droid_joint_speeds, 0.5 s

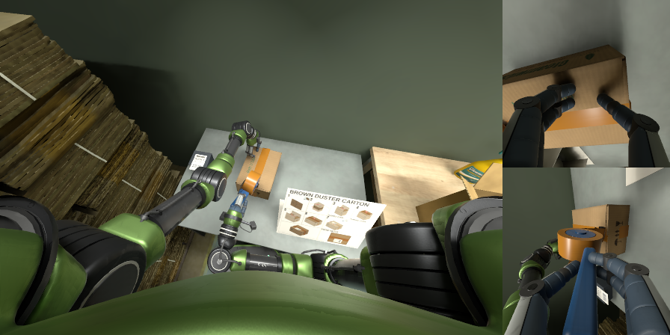R joints -84 -9 109 -99 -99 -103, 328 34 300, 80 -25 -55, -53 13 -84, 12, tips 0 -15 144, 12 12 145, -12 17 146. L joints -17 39 44 25 -52 152, 678 -20 143, -13 -10 -99, 78 -62 -4, 30, tips 0 24 146, 12 -23 146, -12 -23 147. Torso joints 754. Base. Head 0 60. Camera 97 0 963, 50 0 -87, 0 -100 0

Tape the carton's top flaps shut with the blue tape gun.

[-0.01, 0.00, -0.02, -0.02, -0.01, 0.01, 1.00, 0.000, 0.012, -0.007, 0.000, -0.007, -0.005, 0.000, -0.009, -0.005, 0.00, 0.00, 0.00, 0.00, 0.00, 0.00, 0.72, 0.000, 0.000, 0.000, 0.000, 0.000, 0.000, 0.000, 0.000, 0.000, 0.000, 0.000, 0.000, 0.000, 0.00, 0.00]
